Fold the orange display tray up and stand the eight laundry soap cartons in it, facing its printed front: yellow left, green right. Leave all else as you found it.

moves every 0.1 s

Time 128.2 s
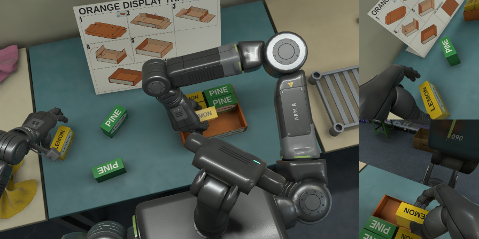C569 R516757352538585536528527408029t515525624i523569625m506569625r490543556l478542551e561696364 L412766340500600500472500404093t515507625i524400625m506399625r490460566l479461559e382721243

hold
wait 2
L502498500
R502499500
hold
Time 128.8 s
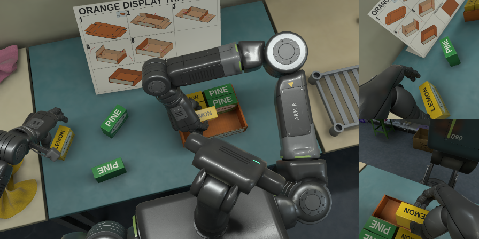C569 R516757352538585536527527408029t515525624i523569625m506569625r490543556l478542551e562696364 L412766340500600500472500404093t515507625i524400625m506399625r490460566l479461559e382721243

hold
R501498499501500500500
hold
R500504498500500499500 L501505499t500505498i500494499m500495500
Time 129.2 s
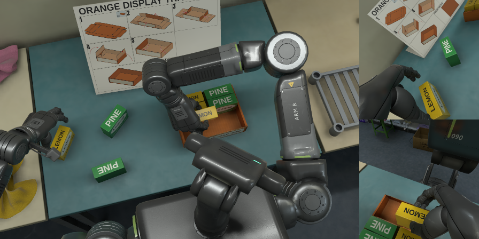C569 R516757352538585537527527408029t515525624i523569625m506569625r490543556l478542551e562696364 L412766340500600500472500404093t515507624i524399625m506399625r490460566l479461559e382721243

R499515497499500498500 L502515499500499500500
R498525497499500498500 L502523499t500502499i500498500m500498500
R499530498 L501524500
R500529499 L501519500500500501500t500490501i500505501m500506500
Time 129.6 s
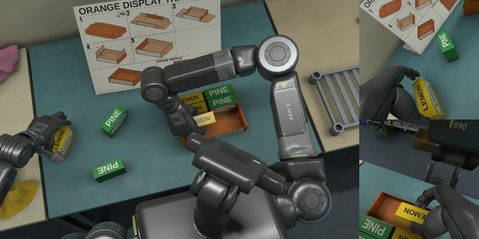C569 R515765351540584536528526407029t515525624i523569625m506569625r490543556l478542551e559701365 L412774340501600500473500404096t515510623i524395625m506395625r490460566l479461559e382721243

R500526499 L501509499i500510501m500511500
R499520500e493510501 L502502499t500492501i500511500m500511500
R497515502 Li500499500m500499500
R497509502t501508498i500496499m500497499 Lt500489502i500500501m500501501r500500498l500500499
